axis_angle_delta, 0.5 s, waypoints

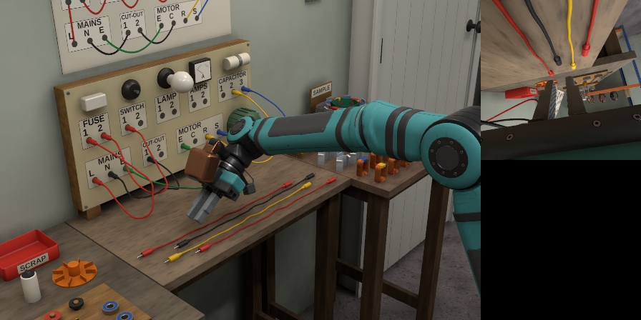R 830 -183 62, 32 74 -60, -92 39 0, 16. Base. Camera 294 852 723, 34 -84 -41, -93 -37 -3

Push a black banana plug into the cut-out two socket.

position: 1.2 2.8 -3.3; rotation: -0.28 -0.70 -0.66 1.1
base: 0.0 0.0 0.0
